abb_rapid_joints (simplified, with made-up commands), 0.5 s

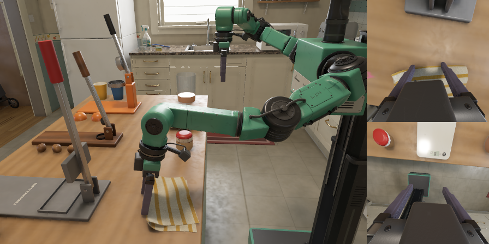R joints 114 50 -85 119 115 -102 73, 398 -132 220, 0 0 -100, 0 -100 0, 80. L joints 65 33 -46 47 51 -84 18, 615 393 15, 21 5 -98, 25 -97 0, 70. Torso joints 778. Camera 445 932 485, 10 -91 -41, -99 -10 -2
T_ROB_R: MoveAbsJ [114.2,49.7,-85.0,119.0,115.5,-102.4,72.8], v10, fine, tool0;
T_ROB_R: g_MoveTo 80.0;
T_ROB_L: MoveAbsJ [64.8,33.4,-45.8,47.0,50.8,-83.8,17.9], v10, fine, tool0;
T_ROB_L: g_MoveTo 70.0;
Set_torso [777.9];

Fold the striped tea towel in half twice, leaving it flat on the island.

T_ROB_R: MoveAbsJ [114.2,49.6,-85.0,118.9,115.5,-102.4,72.8], v10, fine, tool0;
T_ROB_L: MoveAbsJ [64.9,33.4,-45.8,47.1,50.8,-84.2,17.9], v10, fine, tool0;
T_ROB_L: g_MoveTo 70.1;
